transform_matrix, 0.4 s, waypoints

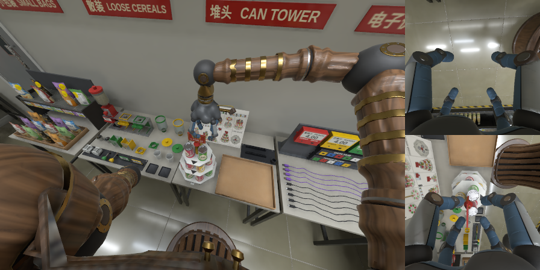R 538 108 410, -2 -2 -100, -71 70 0, 59, tips 0 -39 178, 40 0 179, 0 39 178, -39 0 178. L 79 782 -3, 0 -1 -100, 64 -77 0, 120, tips 0 70 179, 69 0 179, 0 -69 179, -69 0 179. Base. Camera 111 23 900, 63 15 -76, 23 -97 0
right matrix: -0.702 -0.712 -0.018 0.538 -0.711 0.703 -0.017 0.108 0.025 0.001 -1.000 0.410; gripper: 0.059; thumb: 0.000 -0.039 0.178; index: 0.040 0.000 0.179; middle: 0.000 0.039 0.178; ring: -0.039 0.000 0.178
left matrix: 0.766 0.643 -0.002 0.079 0.643 -0.766 -0.005 0.782 -0.005 0.003 -1.000 -0.003; gripper: 0.120; thumb: 0.000 0.070 0.179; index: 0.069 0.000 0.179; middle: 0.000 -0.069 0.179; ring: -0.069 0.000 0.179
base: 0.000 0.000 0.000

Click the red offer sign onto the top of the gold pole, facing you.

right matrix: -0.702 -0.711 -0.024 0.506 -0.711 0.703 -0.019 0.010 0.030 0.004 -1.000 0.409; gripper: 0.060; thumb: 0.000 -0.040 0.178; index: 0.040 0.000 0.178; middle: 0.000 0.039 0.179; ring: -0.040 0.000 0.178
left matrix: 0.766 0.643 -0.002 0.079 0.643 -0.766 -0.004 0.782 -0.004 0.001 -1.000 -0.002; gripper: 0.121; index: 0.070 0.000 0.179; middle: 0.000 -0.070 0.179; ring: -0.070 0.000 0.179
